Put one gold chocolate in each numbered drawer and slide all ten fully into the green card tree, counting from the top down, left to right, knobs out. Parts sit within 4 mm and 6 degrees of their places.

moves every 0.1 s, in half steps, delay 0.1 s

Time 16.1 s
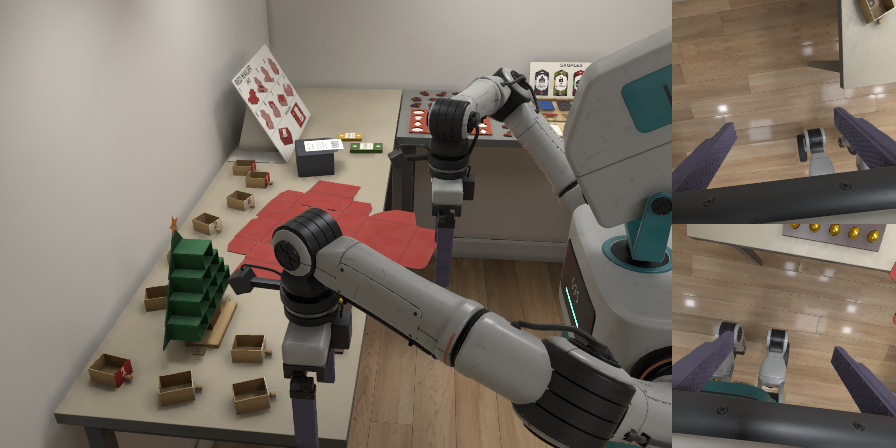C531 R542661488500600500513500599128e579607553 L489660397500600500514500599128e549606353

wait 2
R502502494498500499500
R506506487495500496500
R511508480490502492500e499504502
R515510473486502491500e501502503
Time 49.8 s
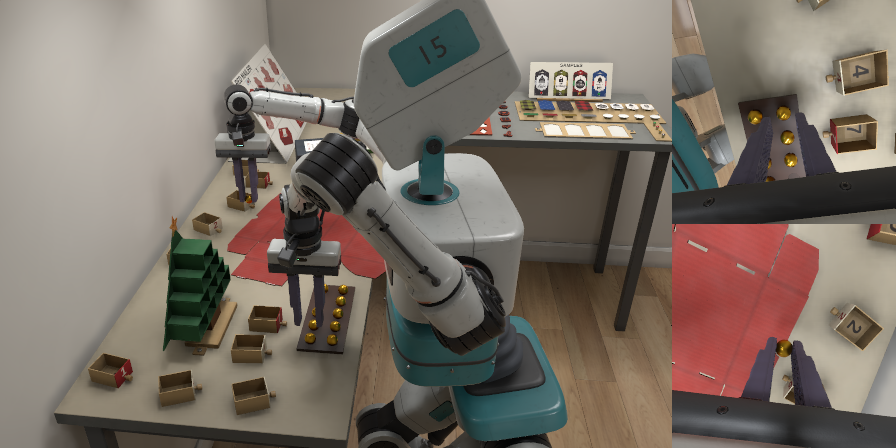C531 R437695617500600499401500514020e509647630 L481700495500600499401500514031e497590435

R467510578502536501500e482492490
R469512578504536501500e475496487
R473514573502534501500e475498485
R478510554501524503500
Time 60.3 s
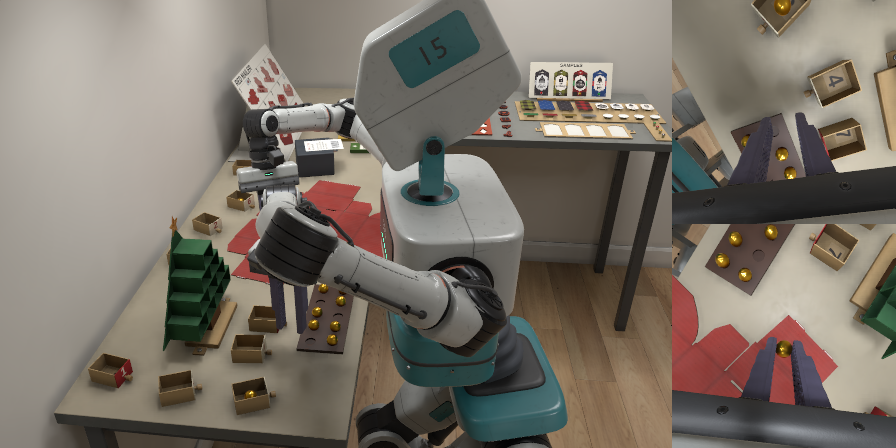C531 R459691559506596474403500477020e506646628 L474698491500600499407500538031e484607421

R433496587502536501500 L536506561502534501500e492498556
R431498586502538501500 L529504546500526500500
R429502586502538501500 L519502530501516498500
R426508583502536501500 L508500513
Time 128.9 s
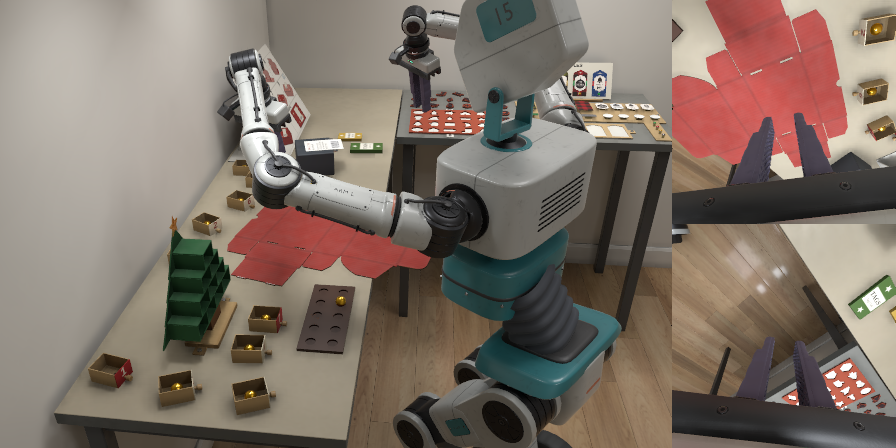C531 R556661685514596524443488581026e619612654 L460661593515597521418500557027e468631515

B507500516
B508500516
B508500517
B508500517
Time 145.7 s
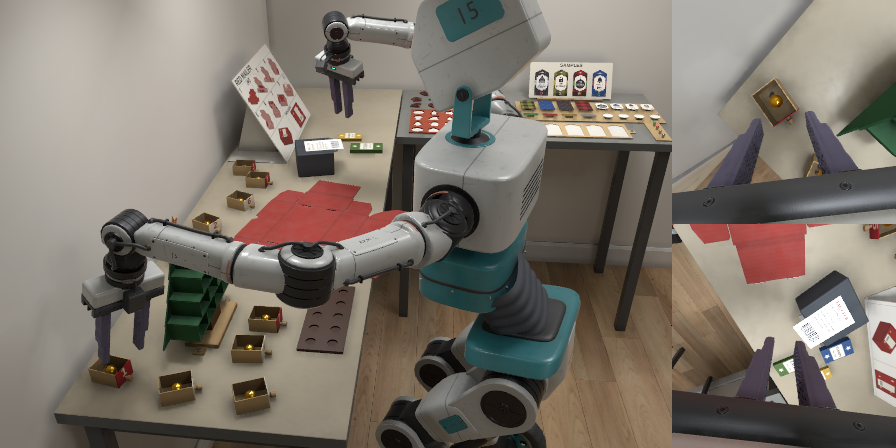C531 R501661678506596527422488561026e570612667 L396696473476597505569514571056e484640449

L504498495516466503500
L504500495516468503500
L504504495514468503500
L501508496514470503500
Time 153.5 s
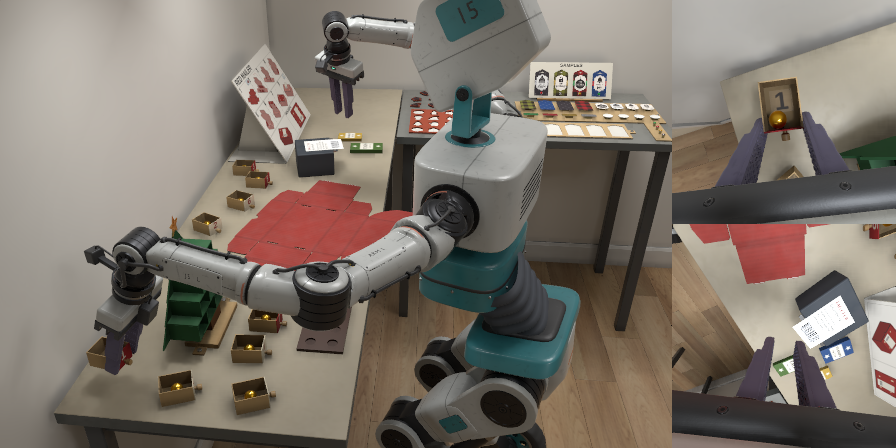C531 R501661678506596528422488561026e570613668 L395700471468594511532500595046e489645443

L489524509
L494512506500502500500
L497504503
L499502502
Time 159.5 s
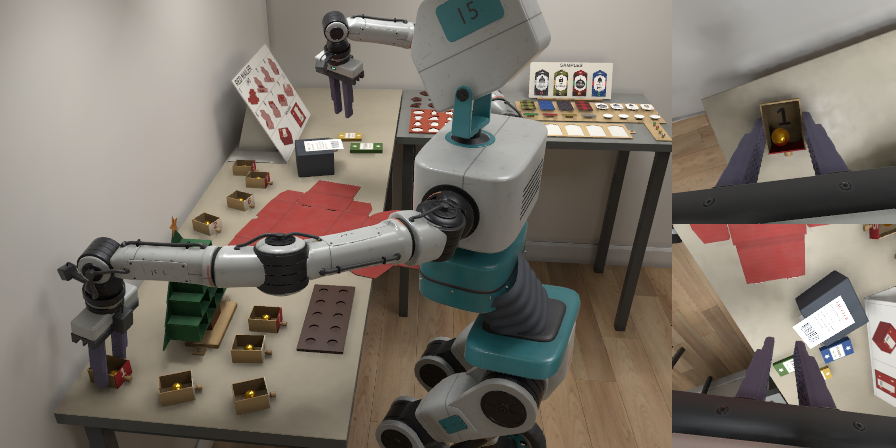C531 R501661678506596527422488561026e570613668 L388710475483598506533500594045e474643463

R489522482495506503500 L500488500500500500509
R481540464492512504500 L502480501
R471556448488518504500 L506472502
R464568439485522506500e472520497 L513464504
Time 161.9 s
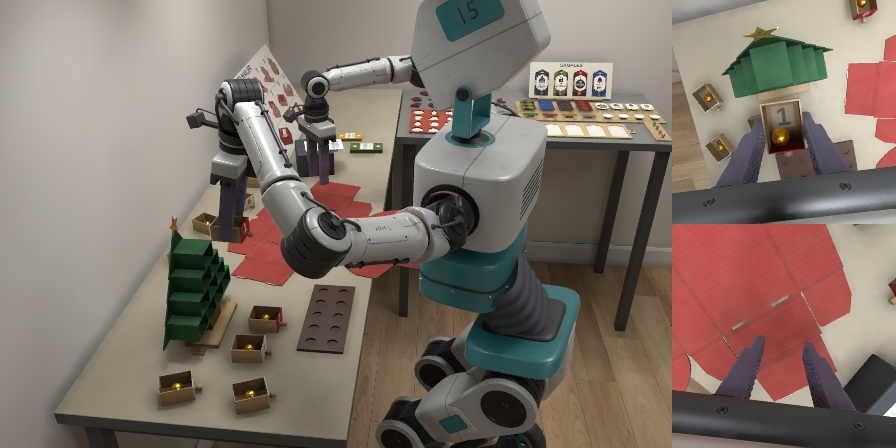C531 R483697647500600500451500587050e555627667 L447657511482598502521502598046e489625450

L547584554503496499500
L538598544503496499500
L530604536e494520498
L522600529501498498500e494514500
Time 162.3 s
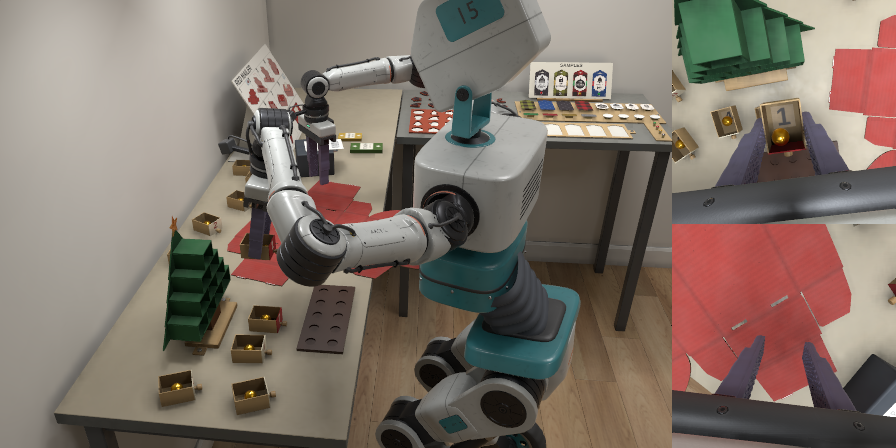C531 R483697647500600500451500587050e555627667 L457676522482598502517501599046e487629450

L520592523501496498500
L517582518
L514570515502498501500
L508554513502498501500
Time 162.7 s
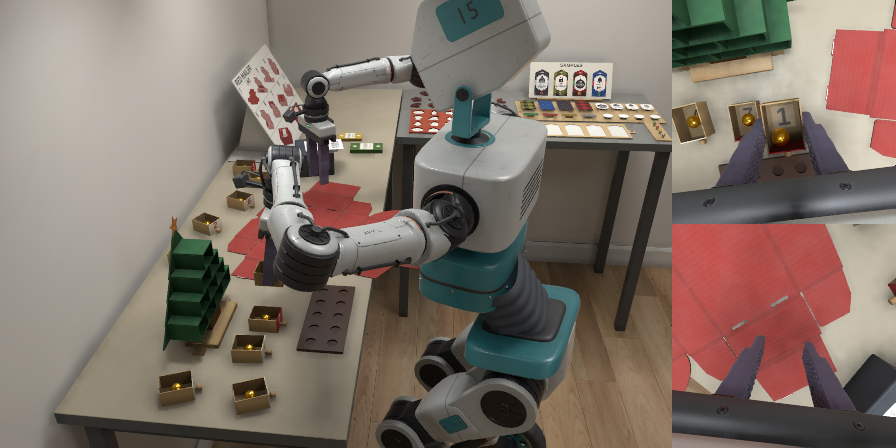C531 R483697647500600500451500587050e555627667 L461695527483598502515501599046e485632451

L507542511
L506528506
L503516503
hold
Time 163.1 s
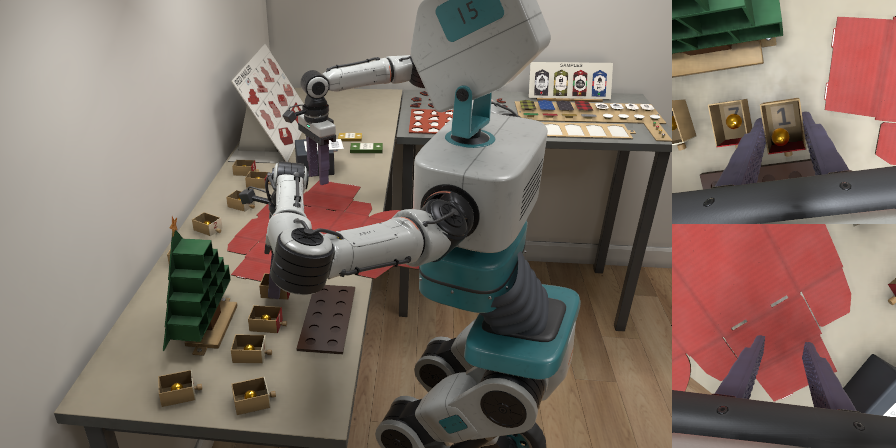C531 R483697647500600500451500587050e555627667 L462703529483598502514500599046e483635452

L500502500
hold
hold
L501512503
L501524503
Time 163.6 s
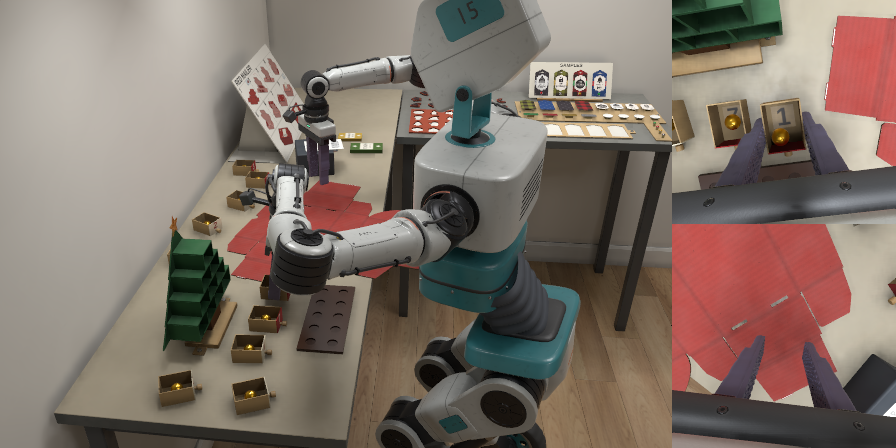C531 R483697647500600500451500587050e555627667 L462704529483598503514500599046e483635452

L501528503
L500524500500498500500
L500516500
L500508500500500500511
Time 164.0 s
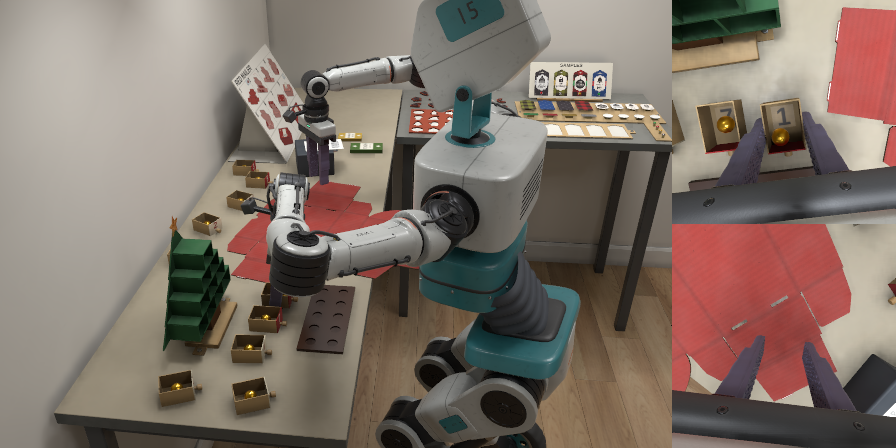C531 R483697647500600500451500587050e555627667 L462710529483598502514500599046e482636453

hold
L500500500
hold
hold
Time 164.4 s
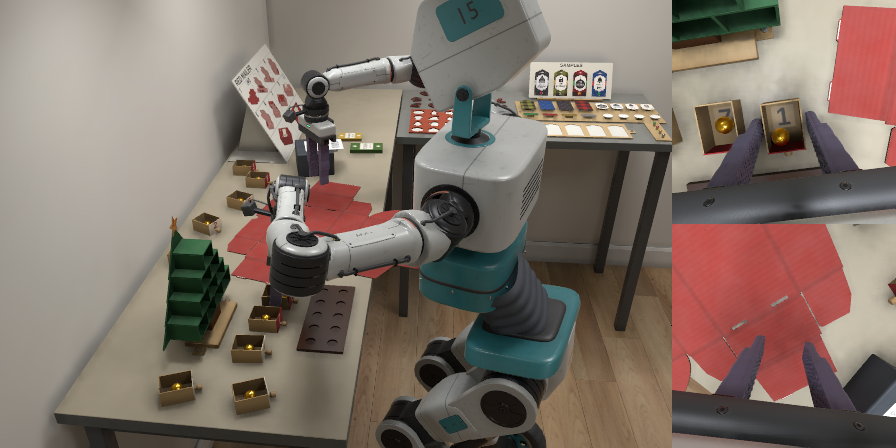C531 R483697647500600500451500587050e555627667 L462710529483598502514500599057e482637453

hold
L500498500
L503486499
L504470499e505486497
L506450500e508480496
L506436500e507480498
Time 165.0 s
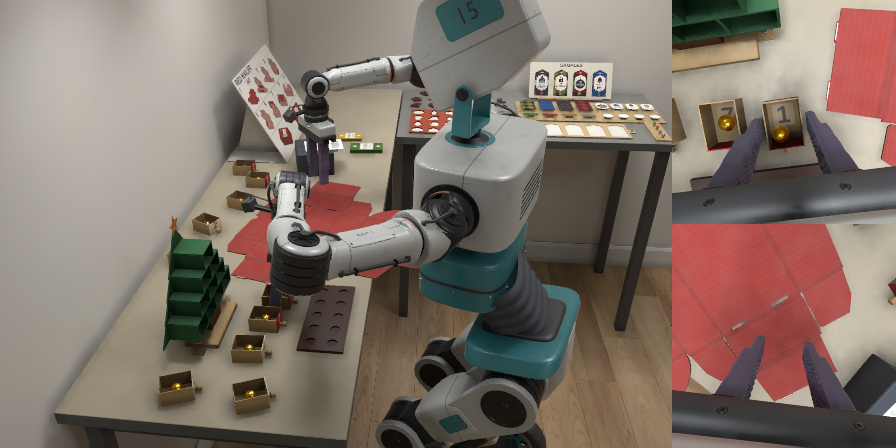C531 R483697647500600500451500587050e555627667 L463707529483598502514500599057e482635453

L504444499e506482500
L502462501
L500482500
hold
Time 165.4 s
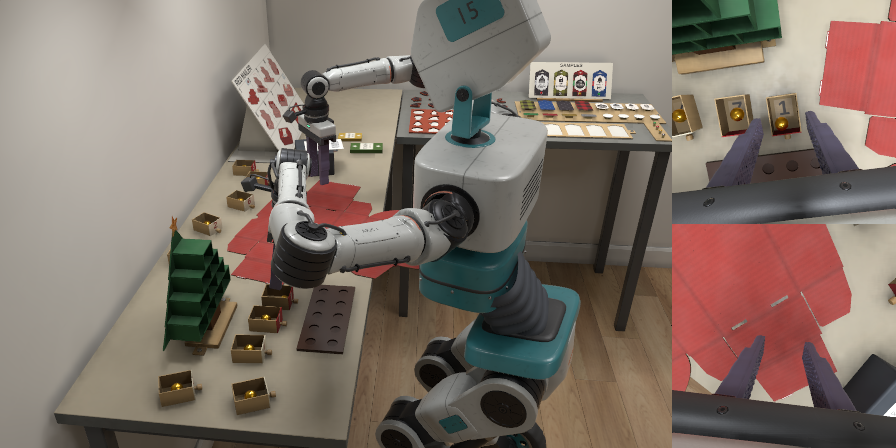C531 R483697647500600500451500587050e555627667 L464696529483598502514500599057e484632453

hold
L500500500
hold
B499500505
B498500515
B496500525
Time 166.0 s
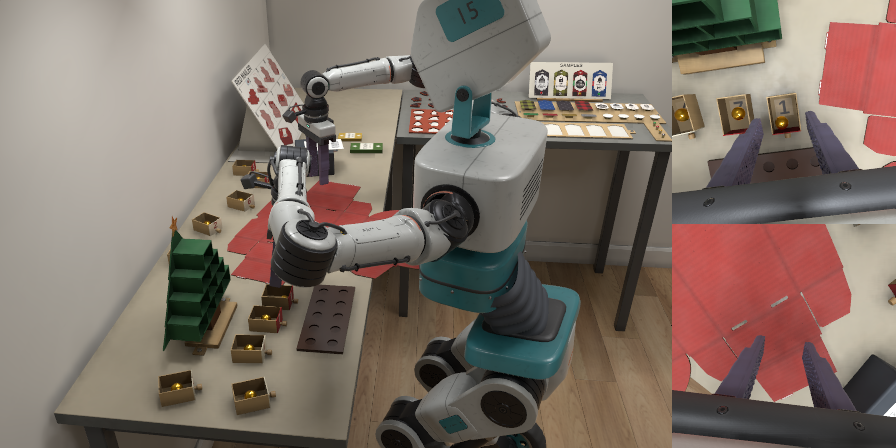C531 R482697646500600500450500587050e555627666 L464695528483598502513500599057e484631452

R499500497 L499500497 B494500535
B493500544
L501500498 B492499553
B491499560
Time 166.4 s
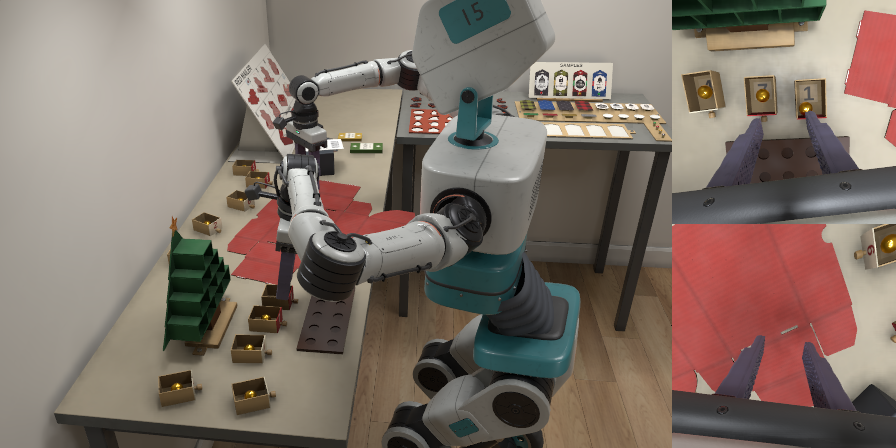C531 R475697635500600500442500581050e545627662 L468695515483598500503500600057e497631442

R500500500 B489499567
R499500497 L501500498 B489500572
B488500575
B488499578
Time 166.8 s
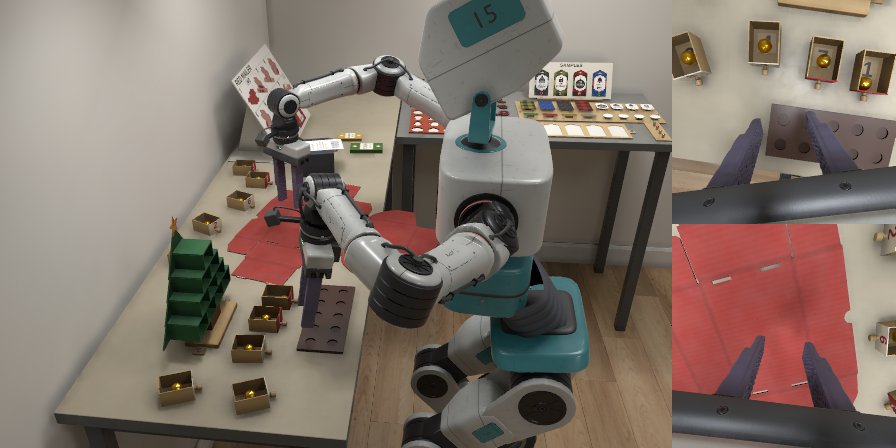C531 R464697610500600500427500568050e527627651 L481695492483598497483500599057e524632425

B487499579
B488499579
B488499577
B489499574
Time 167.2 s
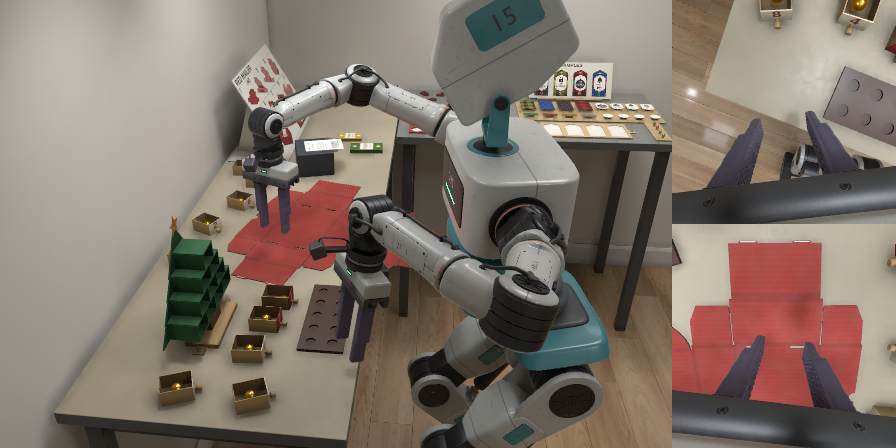C531 R457697578500600500413500549050e509627633 L503695468484598493460500592057e560632413

B489499569
B490499564
B491500557
B492500549
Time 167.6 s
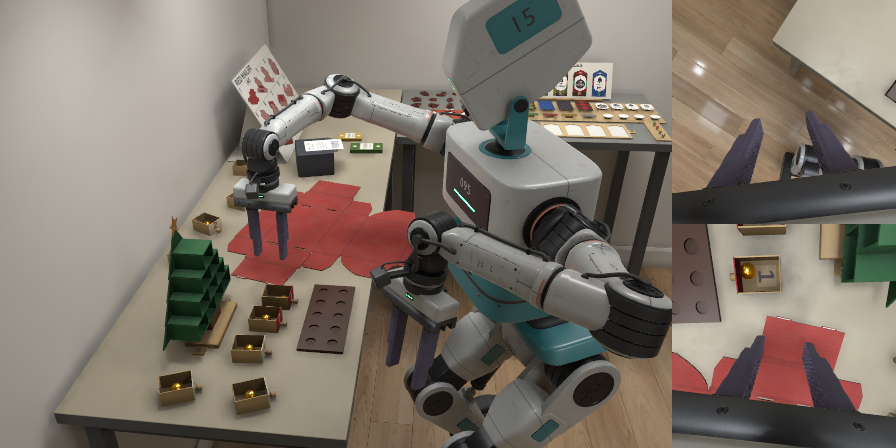C531 R458697549500600500404500529050e497627614 L526695451486598490442500581057e593632410

R499500502 B494500540
L499500502 B495500531
L497500501 B497500521
R499500502 B498500511
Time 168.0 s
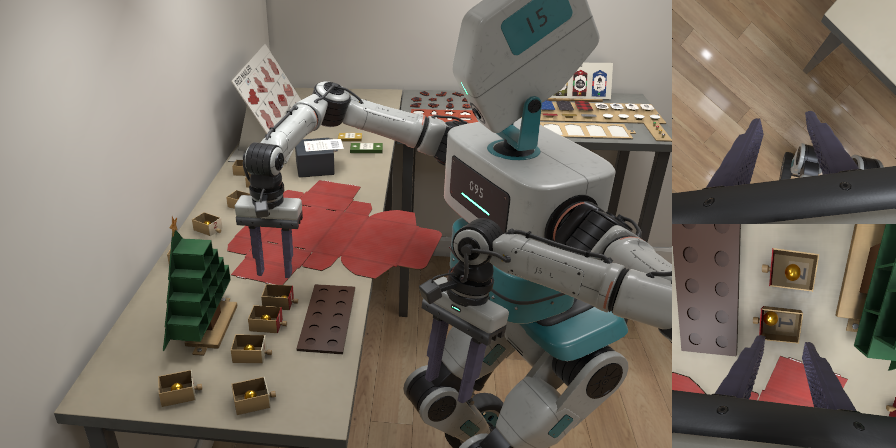C531 R461697533500600500401500516050e492627602 L541695444487598488432500573057e613632412

L497500501
R499500502
hold
hold
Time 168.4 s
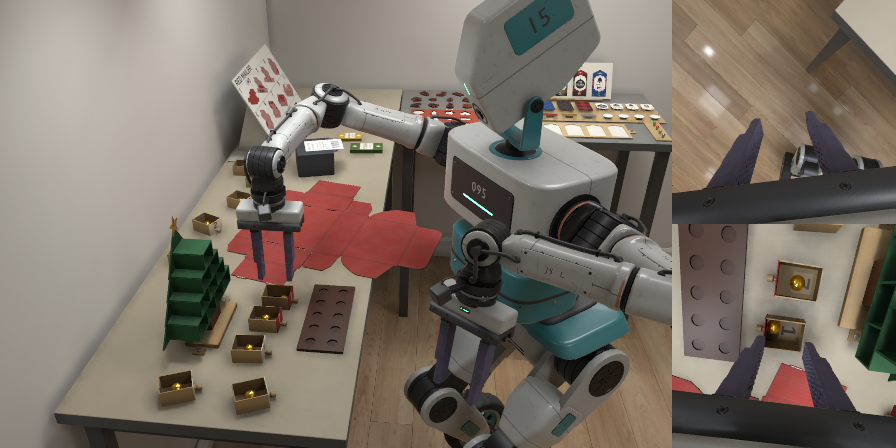C531 R462697531500600500401500515050e491627600 L544695443488598488430500572057e616631412

R500502500
R496512494
R491522489
R490528486500498500500
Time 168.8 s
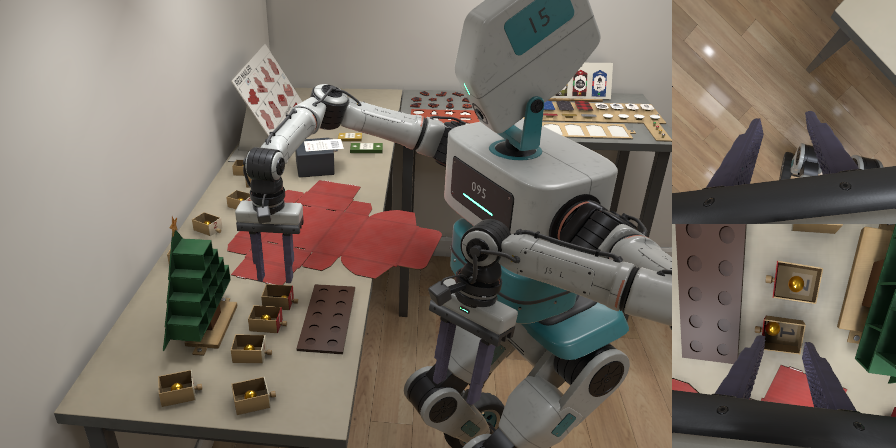C531 R462698530500600500401500515050e491627600 L544695443488598488430500572057e616631412

R491526489
R494516494
R497506497
hold
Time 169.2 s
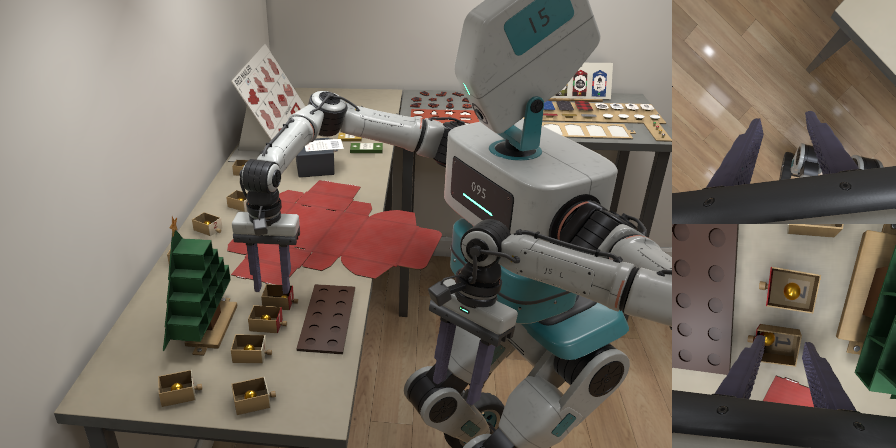C531 R460703528500600500401500514050e490630597 L544695443488598488430500572057e616631412

R500500500500500500497
R500500500500500500496
hold
R500506500
R500514500
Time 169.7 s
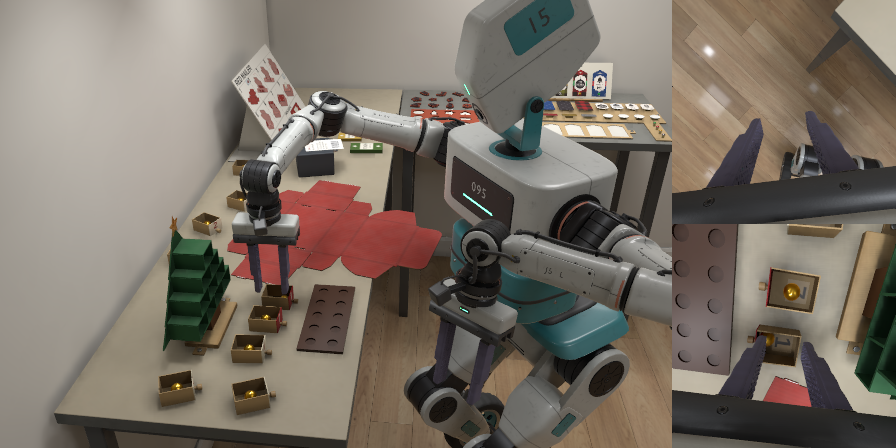C531 R460703528500600500401500514046e490630597 L544695443488598488430500572057e616631412

R500520500
R502518501
R502510501
hold
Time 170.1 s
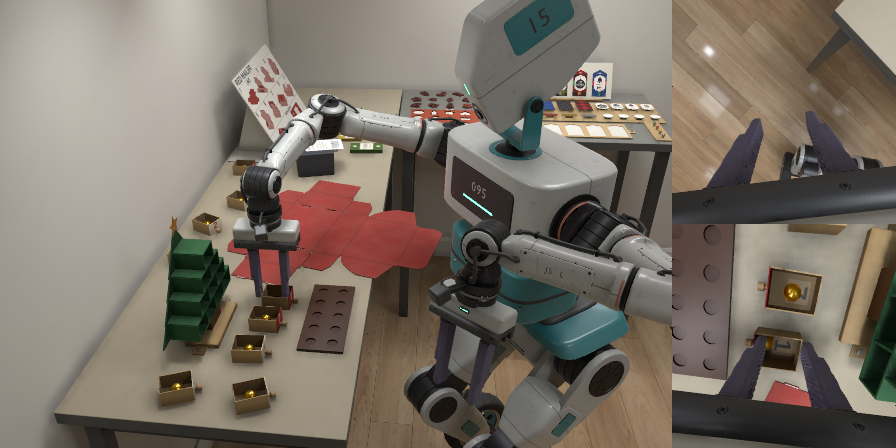C531 R460707528500600500401500514046e490632597 L544695443488598488430500572057e616631412

R500502500500500500497
hold
hold
R500502500500500500496
hold
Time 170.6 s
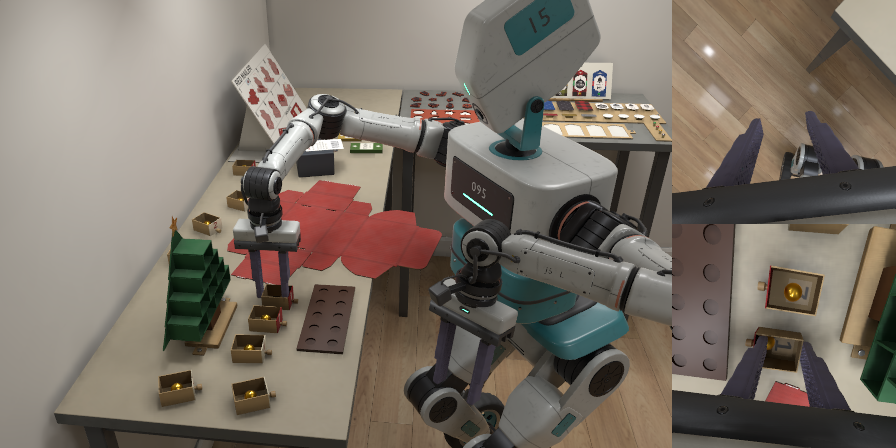C531 R460707528500600500401500514042e489632597 L544695443488598488430500572057e616631412

R500502500500500500497
hold
R500502500500500500497
hold
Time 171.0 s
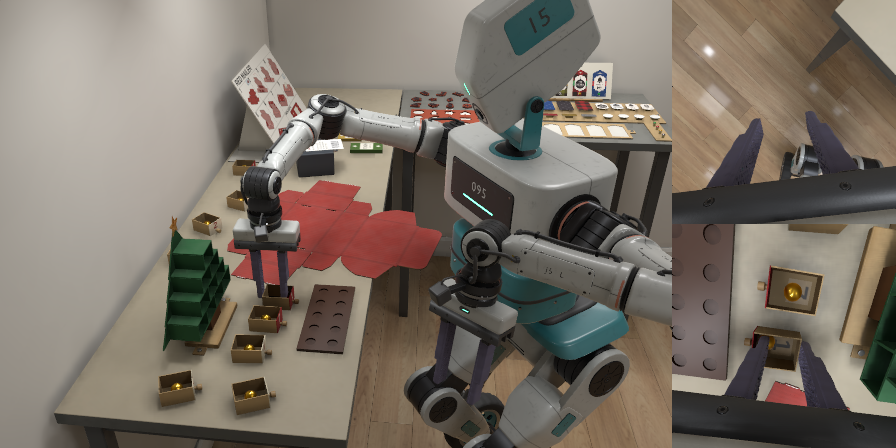C531 R460707528500600500401500514036e489632597 L544695443488598488430500572057e616631412

R500500500502500501497
hold
R498502499500500500497
R500500500
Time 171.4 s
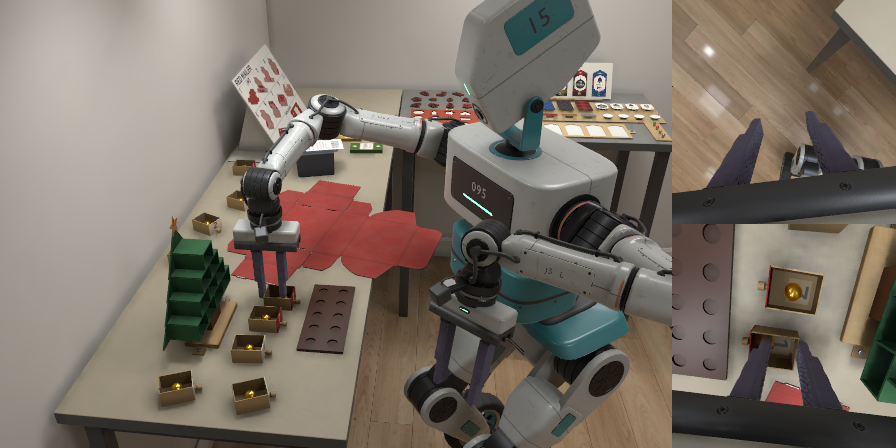C531 R460707528500600500401500514030e489632596 L544695443488598488430500572057e616631412

R500498500
R500494500
R503492499
R504496499500500500509
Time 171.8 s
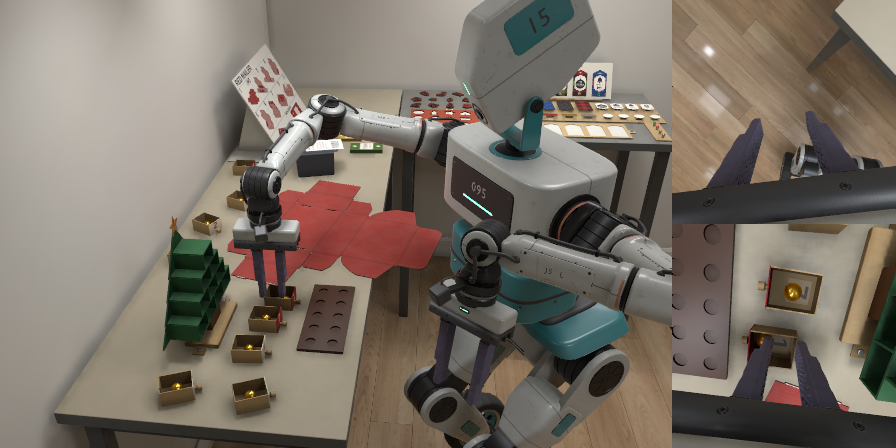C531 R460706528500600500401500514030e490632596 L544695443488598488430500572057e616631412

R504500499
hold
hold
hold
R500504500
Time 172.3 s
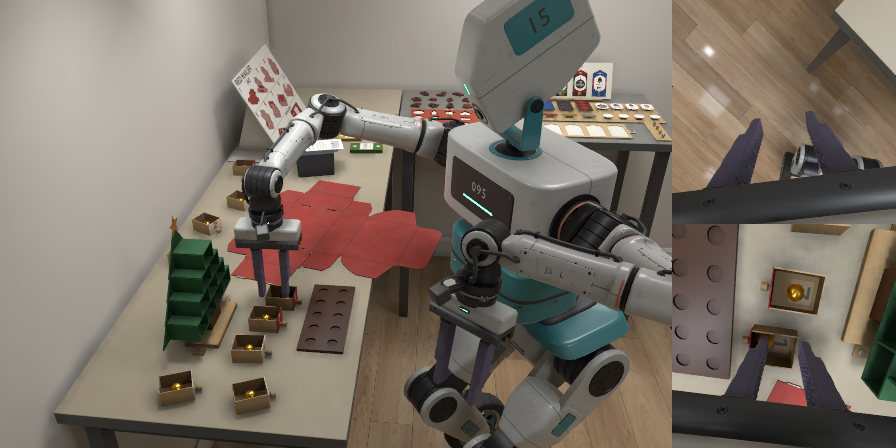C531 R461706528500600500401500514039e490632597 L544695443488598488430500572057e616631412

R500508500
hold
hold
R500502500500500500497
hold
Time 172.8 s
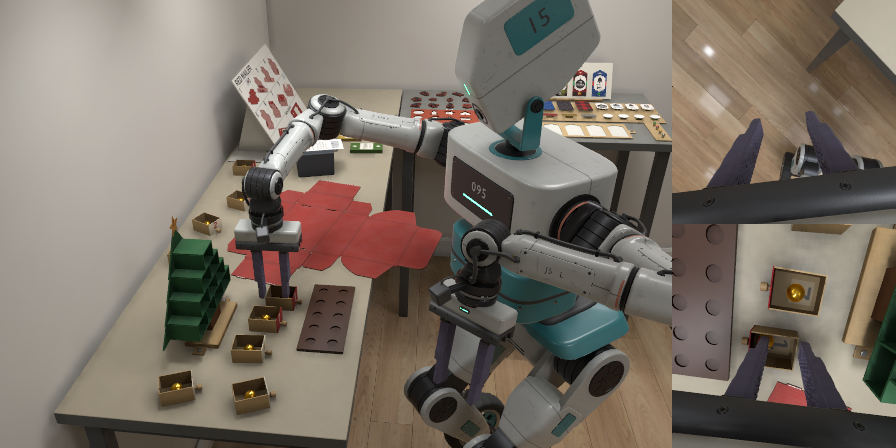C531 R461707528500600500401500514039e489632596 L544695443488598488430500572057e616631412

R500500500500500500496
hold
R498500499499500502497
hold
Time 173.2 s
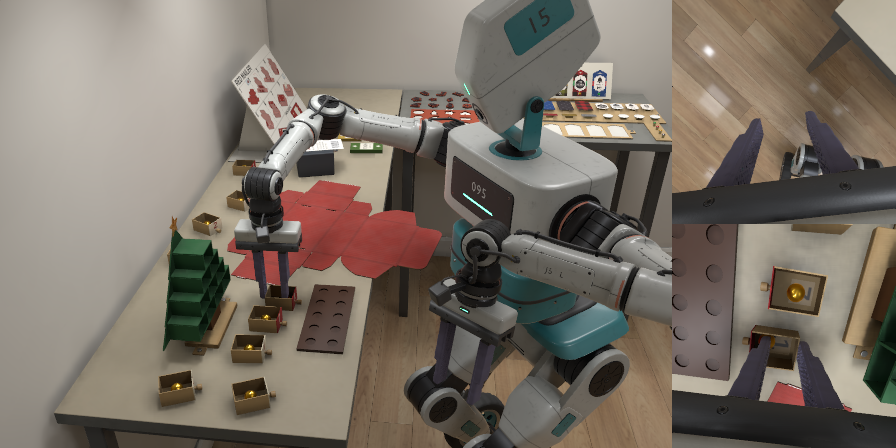C531 R461707528501600500401500514035e489632596 L544695443488598488430500572057e616631412

R499502502500500500497
hold
R500502500500500500497
hold
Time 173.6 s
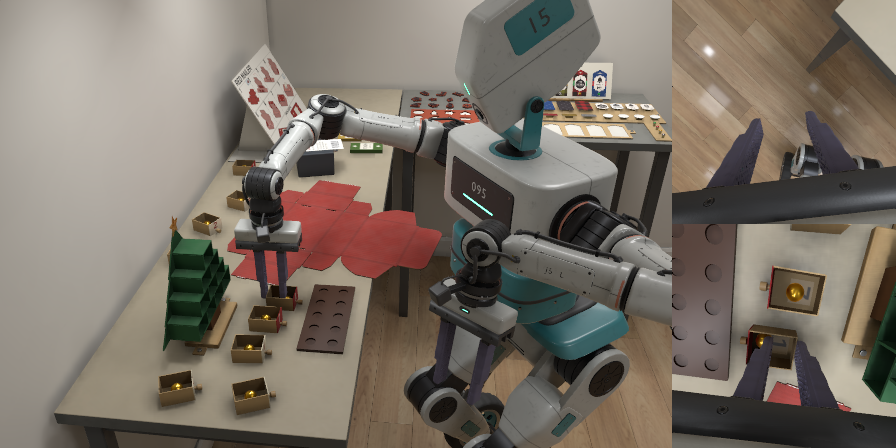C531 R461707528500600500401500514029e489632597 L544695443488598488430500572057e616631412

R500500500500500500497
hold
hold
R500490500
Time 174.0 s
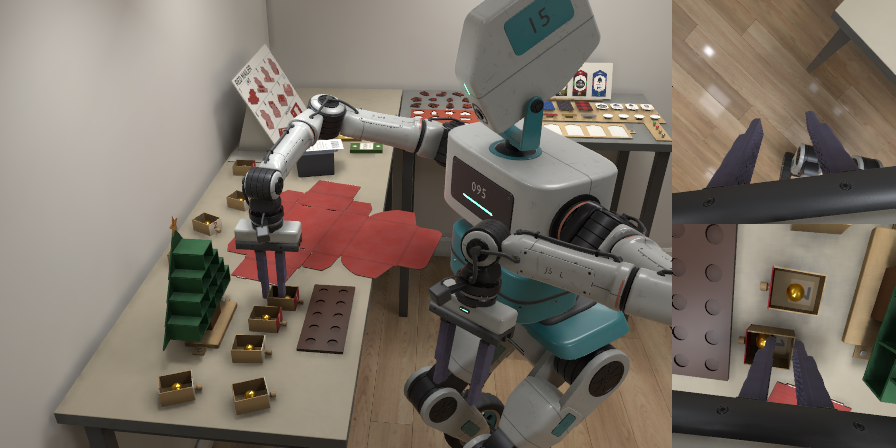C531 R461707528500600500401500514023e489632597 L544695443488598488430500572057e616631412

R502478501500500500511e504482499
R512464502
R523460501
R523466501
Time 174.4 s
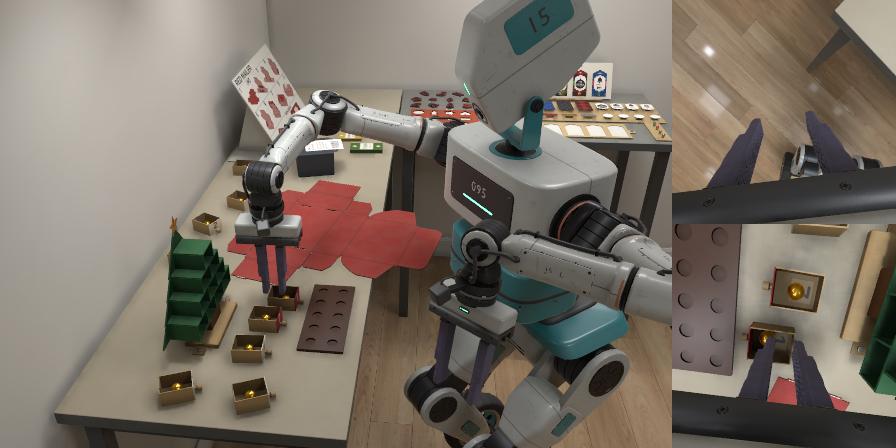C531 R462702528500600500401500514023e490629597 L544695443488598488430500572057e616631412

R518476502
R510486501
hold
R500500500
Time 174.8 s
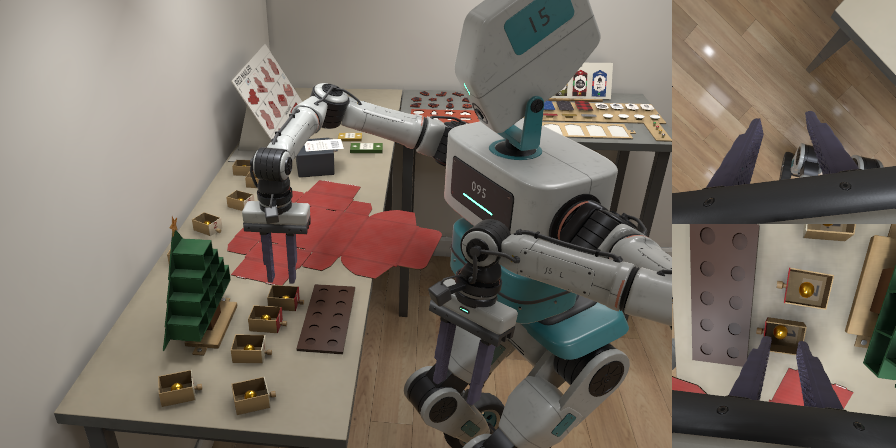C531 R466697528500600500401500514034e491627599 L544695443488598488430500572057e616631412

hold
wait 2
R492512497
R486524497
R484530497
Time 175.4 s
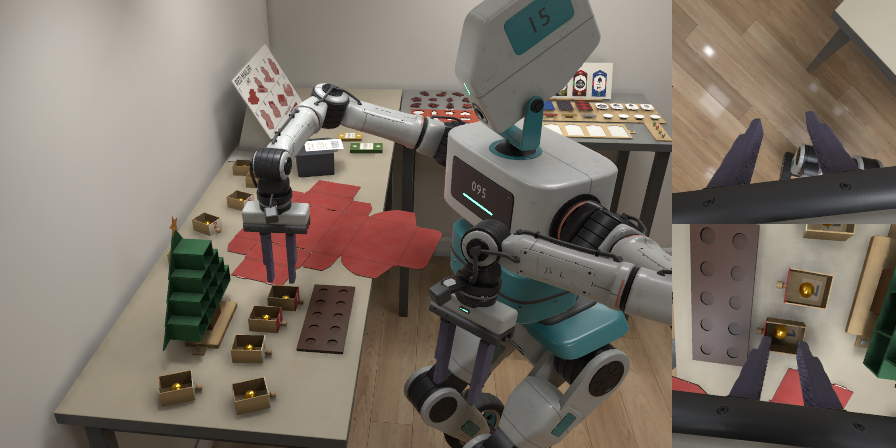C531 R465698528500600500401500514034e491627599 L544695443488598488430500572057e616631412

R484526497500500500503
R491516497
R496506499
R500508500
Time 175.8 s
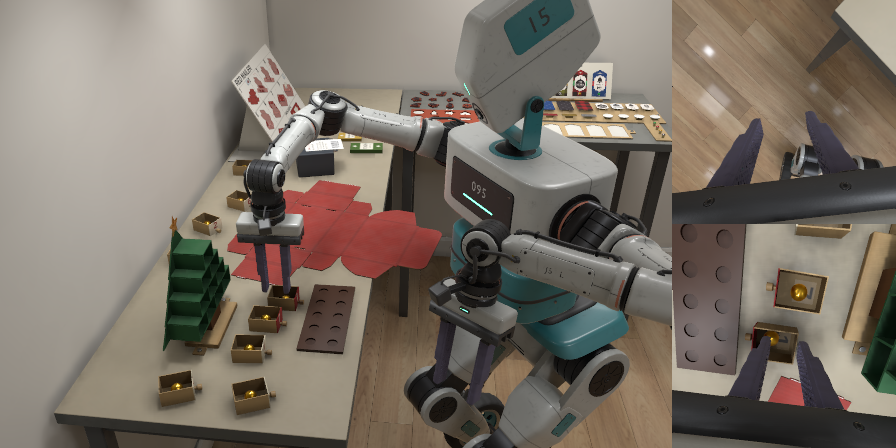C531 R462703527500600500401500514037e490630597 L544695443488598488430500572057e616631412

R500516500
R500520500
R499518502
R499510502
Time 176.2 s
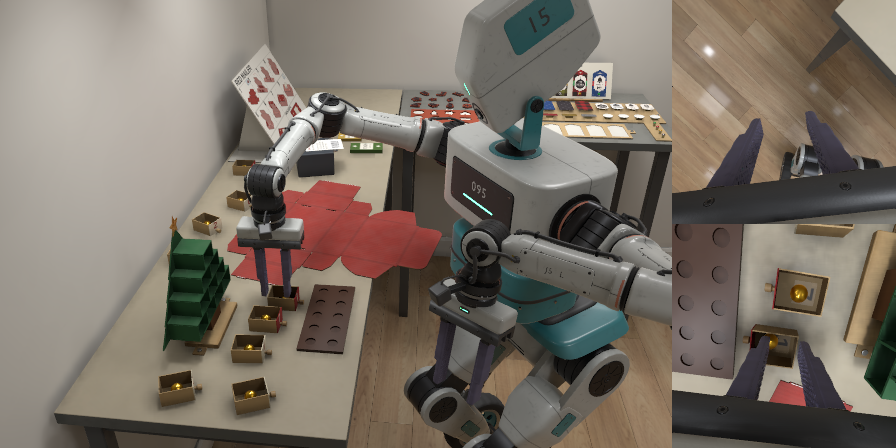C531 R462706527500600500401500514037e490632597 L544695443488598488430500572057e616631412

hold
R500502500500500500497
hold
hold
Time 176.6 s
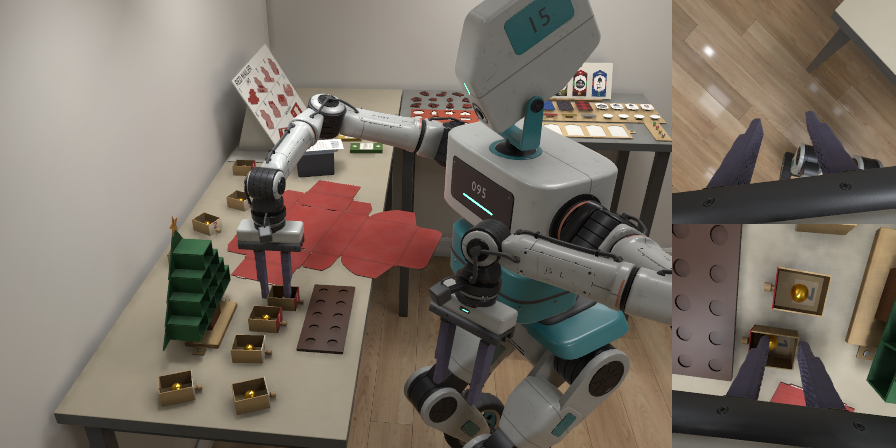C531 R462707528500600500401500514036e489632597 L544695443488598488430500572057e616631412

R500502500499500502497
hold
R500504500500500500497
hold
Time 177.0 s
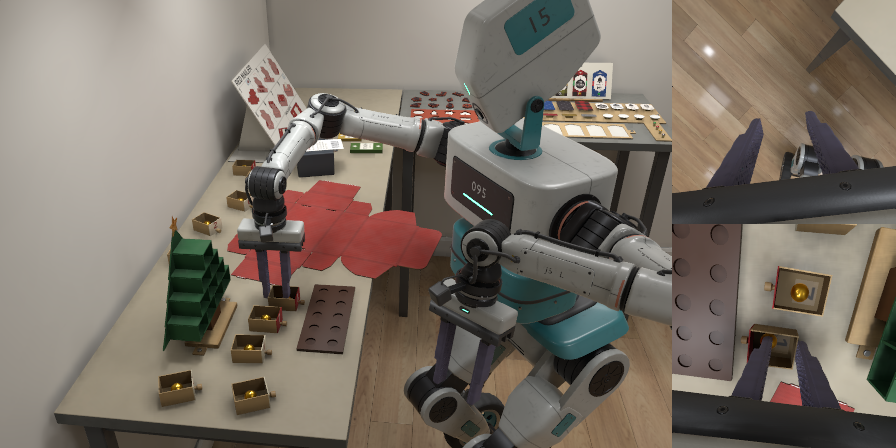C531 R462707528500600499401500514028e489632598 L544695443488598488430500572057e616631412

R501502498500500500497
hold
R498502499500500500497
R498500499
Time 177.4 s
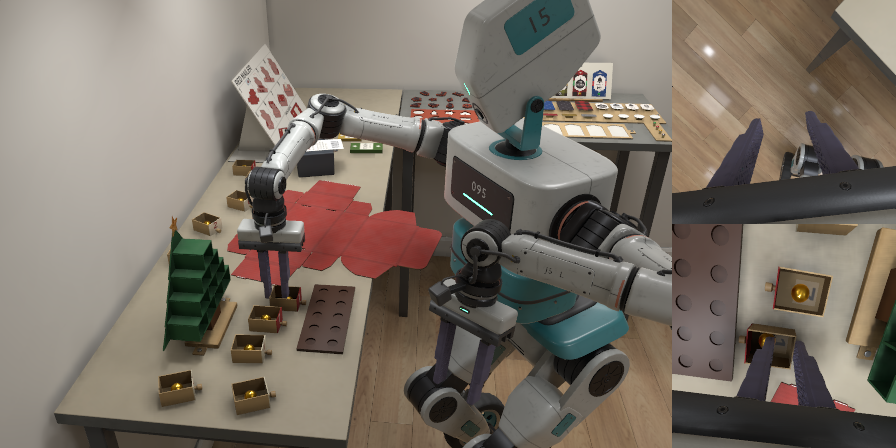C531 R462707527500600500401500513022e489632597 L544695443488598488430500572057e616631412

R500490500e503488497
R502478501500500500512
R511464499
R521460501
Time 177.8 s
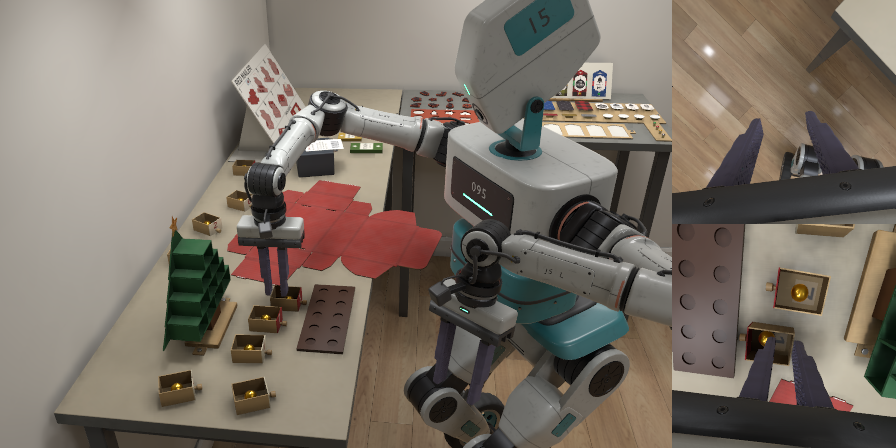C531 R462704528500600500401500514022e490630597 L544695443488598488430500572057e616631412

R523464501
R519474500
R511486499
hold
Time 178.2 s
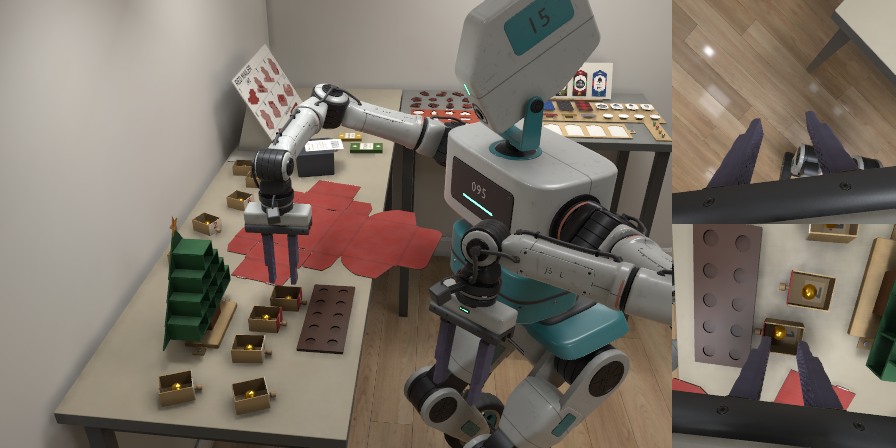C531 R467697528500600499401500514034e491627599 L544695443488598488430500572057e616631412

hold
hold
R494514498
R486524497
R482530496502500501500
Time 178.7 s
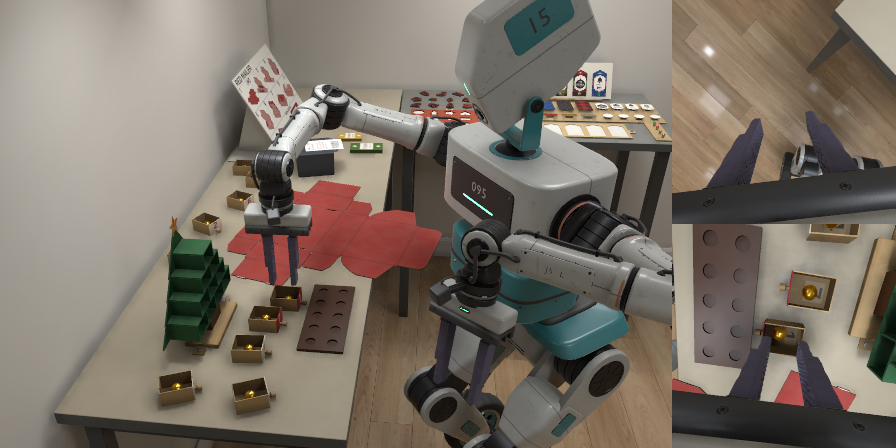C531 R466699527500600500401500514034e491627599 L544695443488598488430500572057e616631412

R484526497501500503503
R490516499
R496506501
R500508500
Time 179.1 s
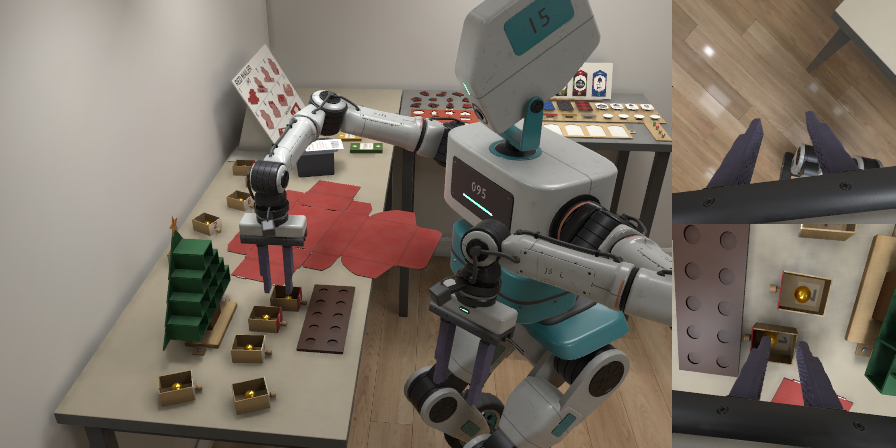C531 R463703527499600500401499514034e490630597 L544695443488598488430500572057e616631412

R500516500e500500500
R500520500
R500518500
R500512500
